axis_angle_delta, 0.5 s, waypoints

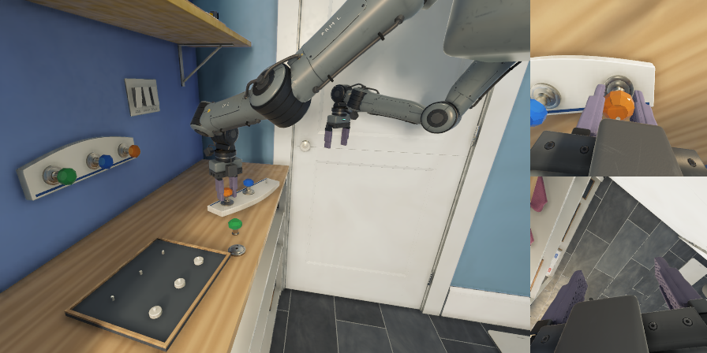R 543 -154 158, 0 0 -100, 0 -100 0, 94. L 527 380 52, 0 0 -100, -5 100 0, 37. Base. Camera -170 708 405, 77 -53 -35, -56 -83 2

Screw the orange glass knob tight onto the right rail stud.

right position: 0.0 -0.1 0.0
left position: -0.2 -0.1 -0.4; rotation: -0.06 0.02 -1.00 0.2; gripper: 5.0
base: 0.0 0.0 0.0
